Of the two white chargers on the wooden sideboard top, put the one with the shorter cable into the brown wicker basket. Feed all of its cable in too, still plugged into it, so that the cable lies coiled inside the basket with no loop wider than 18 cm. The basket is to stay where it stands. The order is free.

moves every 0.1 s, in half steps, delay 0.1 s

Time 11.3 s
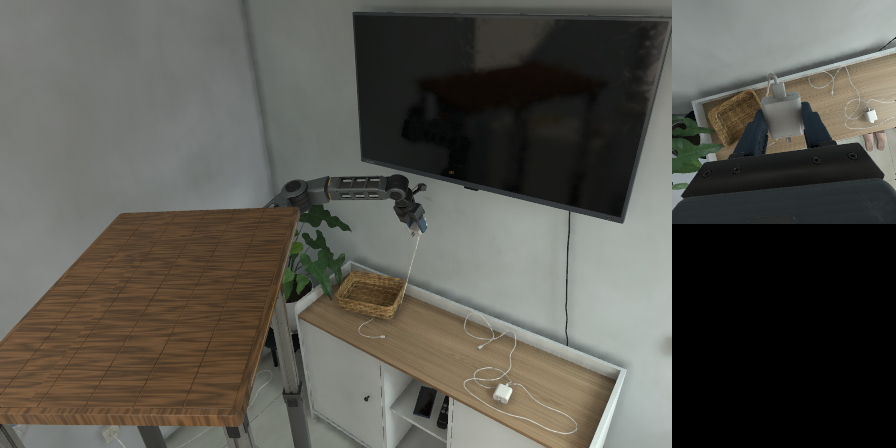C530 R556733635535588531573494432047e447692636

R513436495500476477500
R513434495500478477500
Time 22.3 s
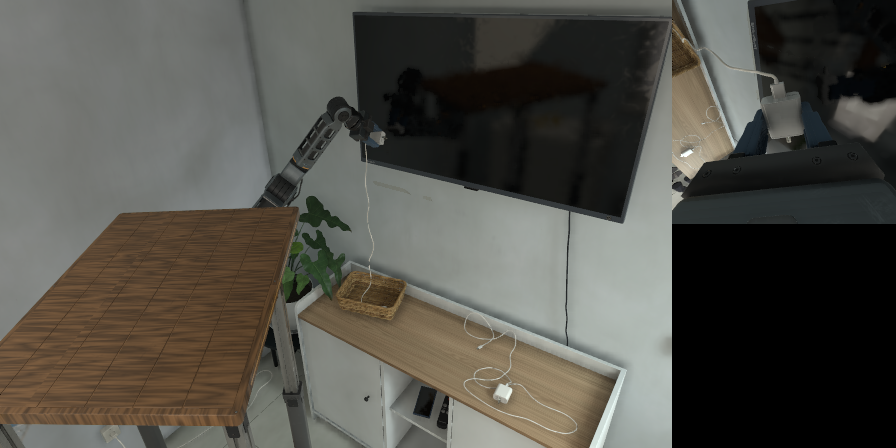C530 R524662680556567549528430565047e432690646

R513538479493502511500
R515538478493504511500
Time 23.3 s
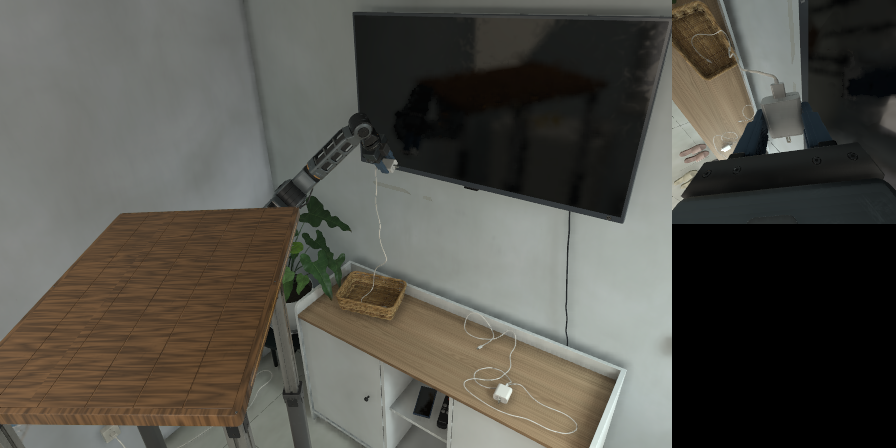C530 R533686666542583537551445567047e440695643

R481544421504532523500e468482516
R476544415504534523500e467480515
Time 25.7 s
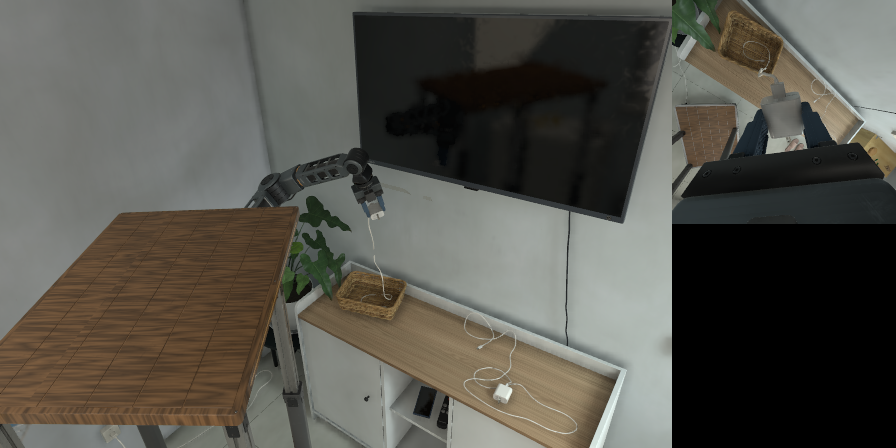C530 R517711629525594522595472515047e426691650

hold
hold
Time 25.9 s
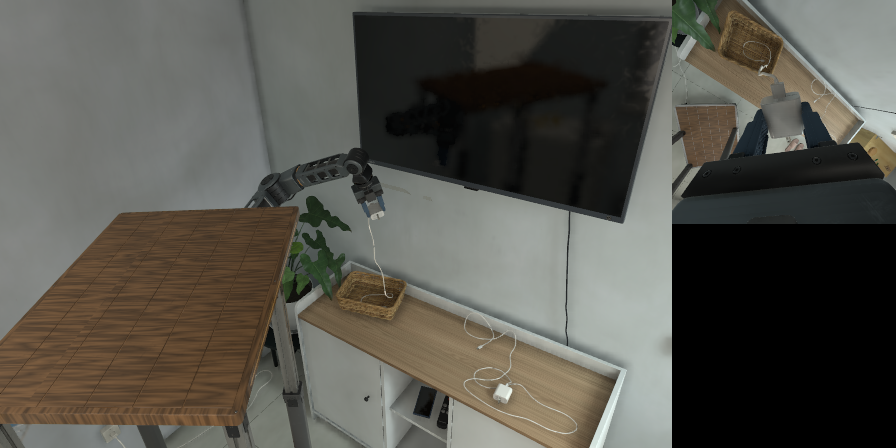C530 R517711629525594522595472515047e426691650

hold
hold
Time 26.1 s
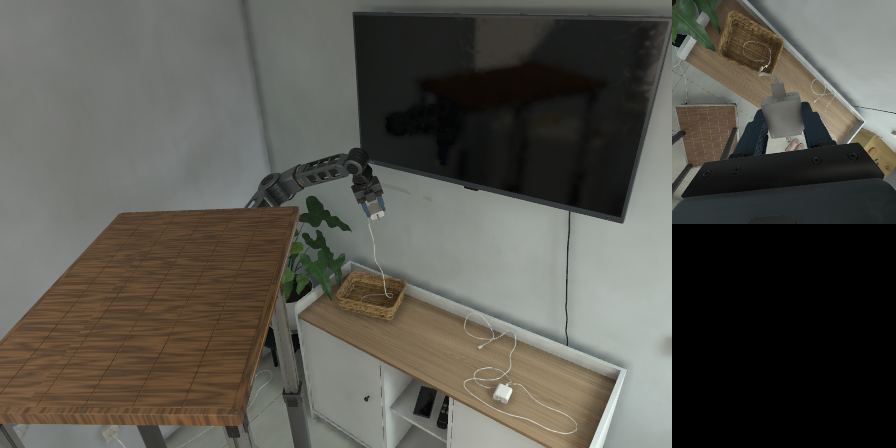C530 R517711629525594522595472515047e426691650

hold
hold
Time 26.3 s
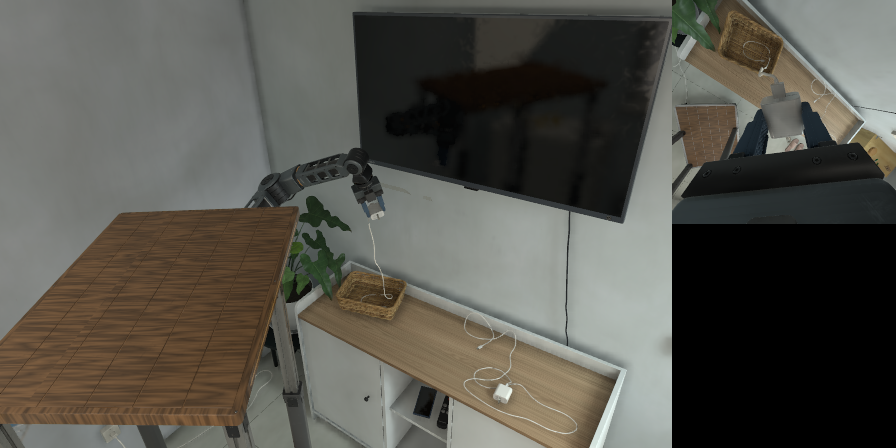C530 R517711629525594522595472515047e426691650

hold
hold
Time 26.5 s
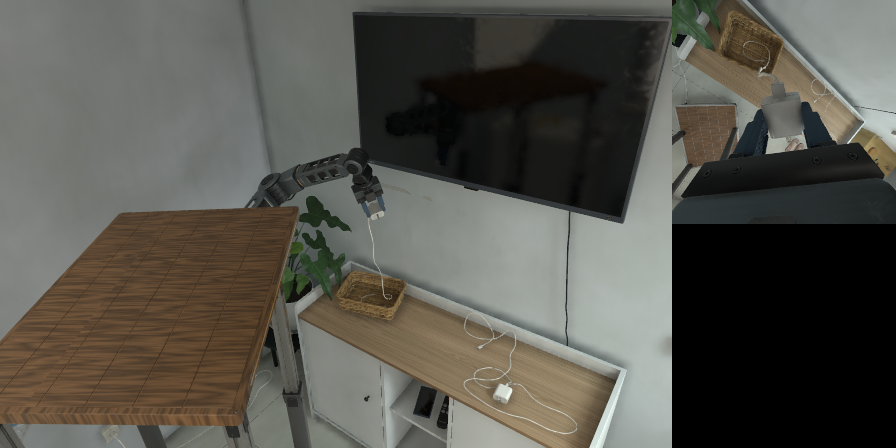C530 R517711629525594522595472515047e426691650

R488506500499508503500e484492505
R478516506501518506500e468486509
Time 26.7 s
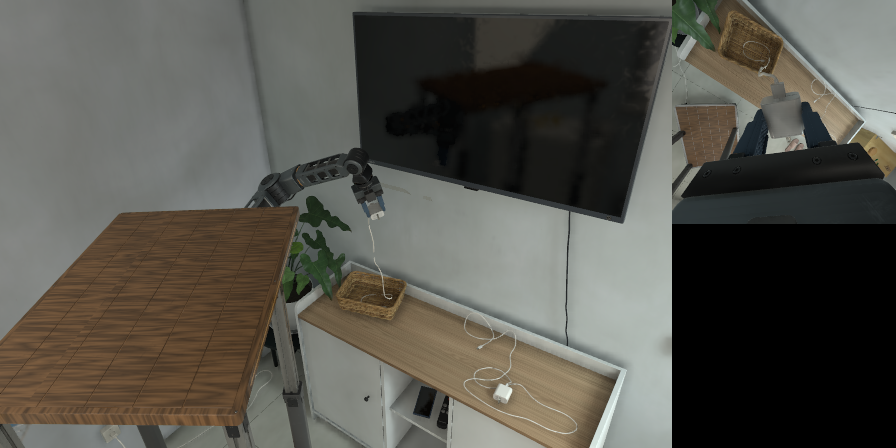C530 R516711629525595521595472515047e426691650

R465526520502528511500e462500518
R457532534500534516500e463522524
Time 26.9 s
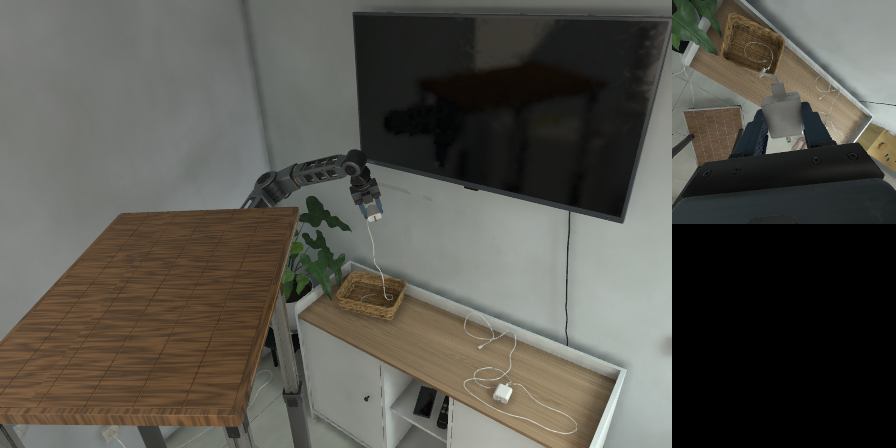C530 R514714630523595520597475507047e423690651

R456536548498536517500
R460536558498536517500e455516522
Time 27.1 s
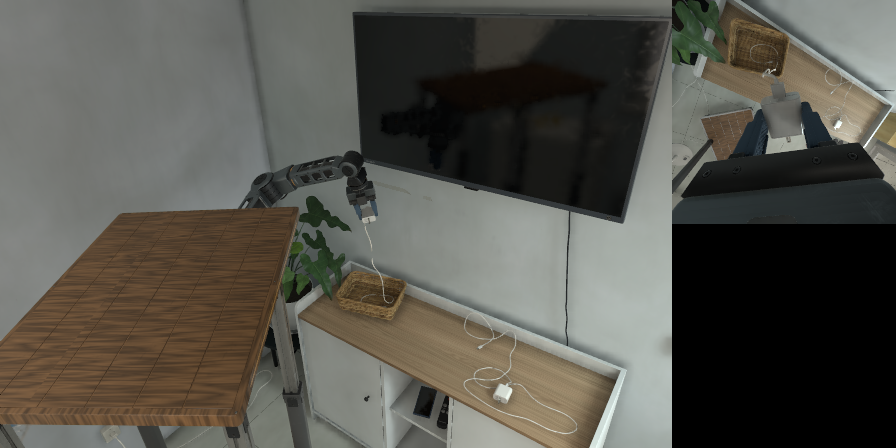C530 R509718635520597517598481493047e419692653

R460534567499536514500e453502518
R461534569498536513500e457512518
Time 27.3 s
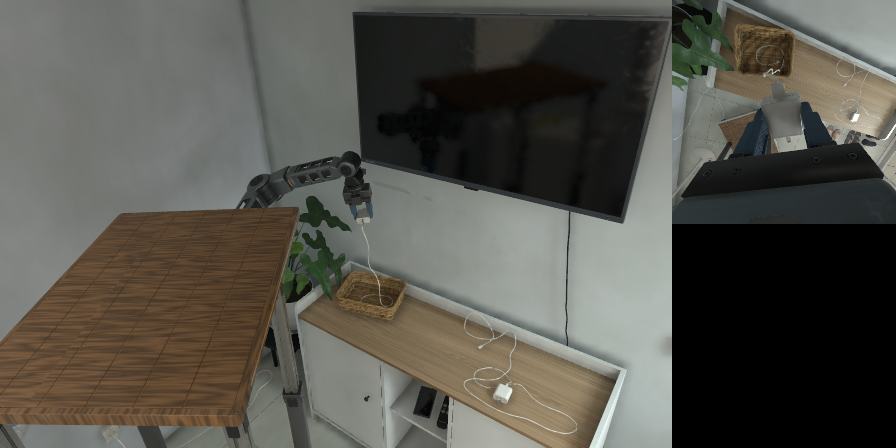C530 R505722642516598514597487480047e415694656

R464534565496536514500
R467534563496536514500
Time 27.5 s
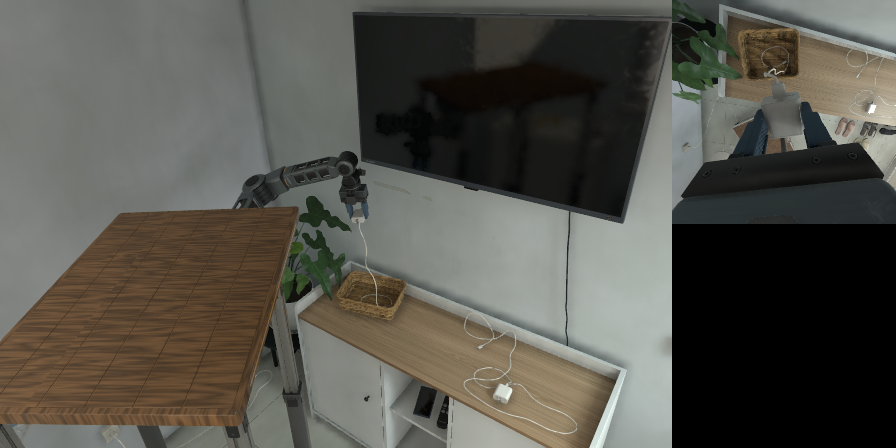C530 R501727650513599510594491467047e410695658

R472532556496536514500e481506507
R473532553495538512500e484498505
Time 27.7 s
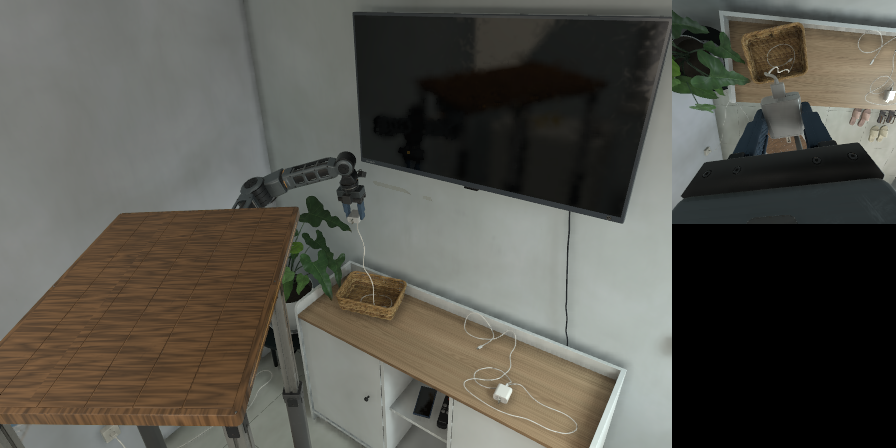C530 R498730656509599507589495455047e407698659

R476530546494538510500
R479532543494536510500
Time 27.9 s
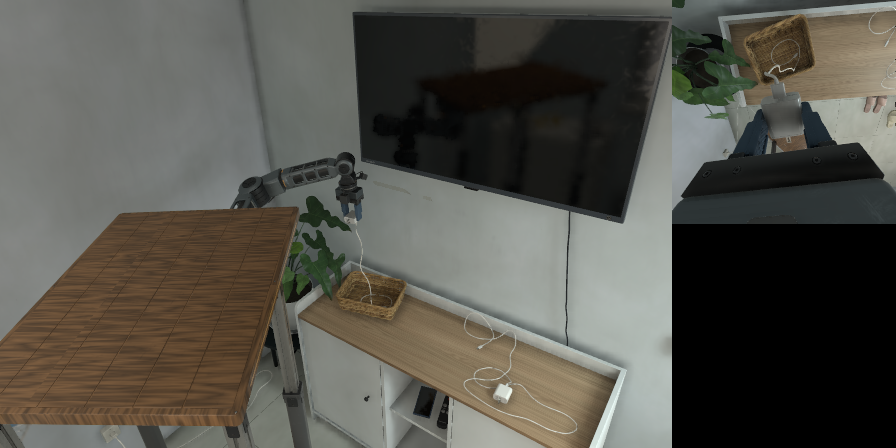C530 R495734662505600504582498443047e405697660

R484534540496538509500
R487534538499538505500e495510503
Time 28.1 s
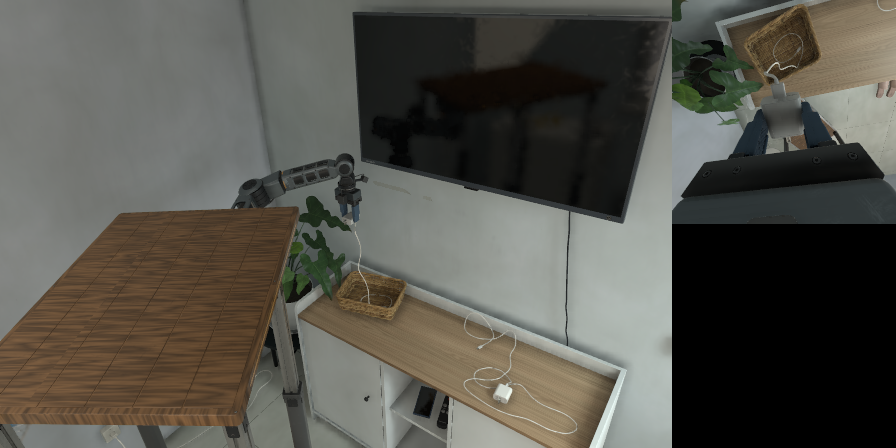C530 R493738667501600501574499432047e405700660

R487536538501538502500e486504504
R489536537500536500500e489510504
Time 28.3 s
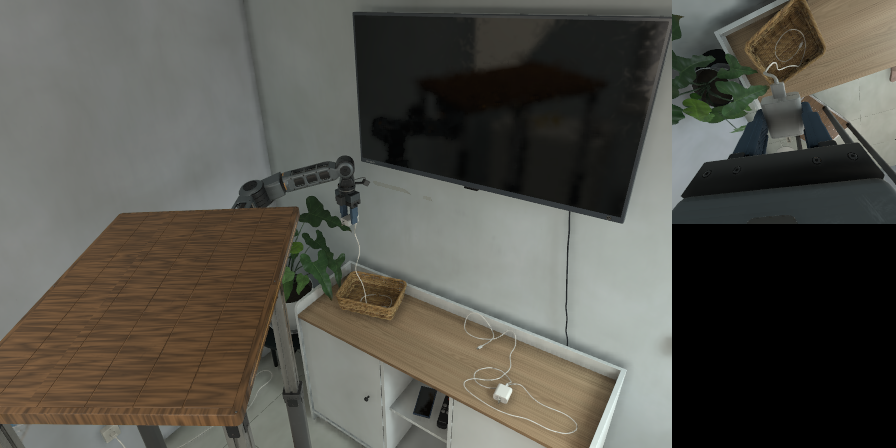C530 R492743671500600500563500422047e404701661

R492540537500538500500
R493538536502538499500
